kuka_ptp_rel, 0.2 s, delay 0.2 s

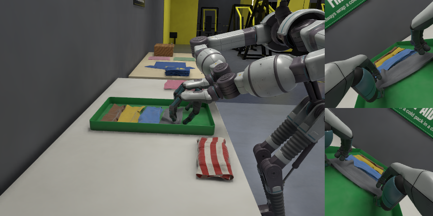R joints 104 3 -103 108 17 -97 105, 625 252 39, 37 2 -93, 93 5 38, 29, tips 21 33 153, 30 82 155, 6 82 154. L joints 83 90 -84 123 7 -32 83, 636 451 41, 38 -1 -92, -92 3 -38, 28, tips 22 -34 153, 30 -82 154, 6 -83 155. Torso joints 450. Base. Camera 637 1586 465, 7 -95 -32, -100 -8 2

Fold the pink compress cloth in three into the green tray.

R: PTP_REL {A1 0.20, A2 0.26, A3 1.20, A4 0.60, A5 1.41, A6 -0.22, A7 -0.63}
R: GRIP(28.8)
L: PTP_REL {A1 0.51, A2 0.47, A3 0.89, A4 0.81, A5 4.37, A6 -1.20, A7 -3.45}
L: GRIP(28.4)
